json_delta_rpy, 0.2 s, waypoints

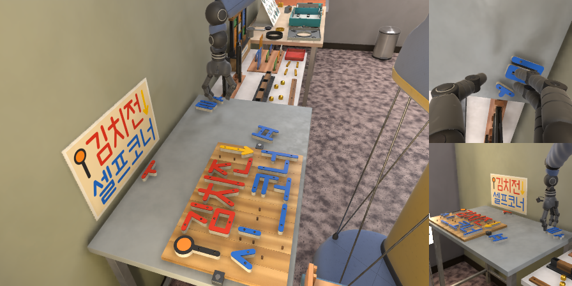R 701 -529 71, 3 0 -100, 98 -20 3, 56, tips 0 -40 176, 15 38 178, -15 38 178. Base. Camera 685 655 724, 4 -78 -62, -100 0 -5

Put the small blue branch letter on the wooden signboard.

{"arm": {"position": {"x": 4.6, "y": -52.2, "z": -4.9}, "rotation": {"roll": 0.1, "pitch": 0.1, "yaw": -5.5}, "thumb": {"thumb_x": 0.0, "thumb_y": -0.1, "thumb_z": 0.0}, "index": {"index_x": 0.0, "index_y": -0.2, "index_z": -0.1}, "middle": {"middle_x": 0.0, "middle_y": -0.8, "middle_z": -0.1}}}
